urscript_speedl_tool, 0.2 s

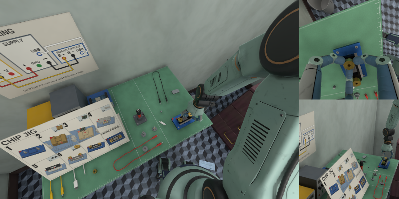R 243 671 271, 0 100 0, -35 0 -94, 22, tips 0 -19 133, 17 10 132, -16 9 132. Base. Camera 709, 0 87 49, 100 0 0

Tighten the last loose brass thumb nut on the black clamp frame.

speedl(in_tool([0.000, 0.000, 0.000, 0.00, -0.01, 2.02]), a=5)
rq_move(244)
set_thumb([0.000, -0.001, 0.000])
set_index([-0.003, -0.002, 0.004])
set_middle([0.004, -0.004, 0.002])
set_base([0.000, 0.000, 0.00])
